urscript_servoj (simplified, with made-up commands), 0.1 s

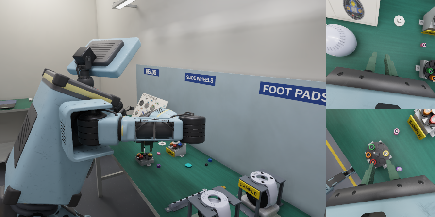R joints 115 34 -100 129 -112 62 37, 395 -30 94, 18 37 -91, 89 -45 0, 34. L joints 80 63 -64 136 -132 81 60, 452 247 94, 49 -8 -87, -16 -99 0, 23. Torso joints 409. Base. Camera -129 -927 578, 56 79 -24, 82 -57 1
right: servoj([2.0099, 0.5885, -1.7524, 2.2431, -1.9569, 1.0754, 0.6465])
right: rq_move(176)
left: servoj([1.3924, 1.1080, -1.1107, 2.3790, -2.2954, 1.4062, 1.0392])
left: rq_move(202)
set_torso([0.409])
set_base([0.000, 0.000, 0.0000])

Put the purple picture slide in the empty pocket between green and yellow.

right: servoj([2.0205, 0.6699, -1.7738, 2.1724, -1.8095, 1.0158, 0.2983])
set_base([0.000, 0.000, 0.0001])
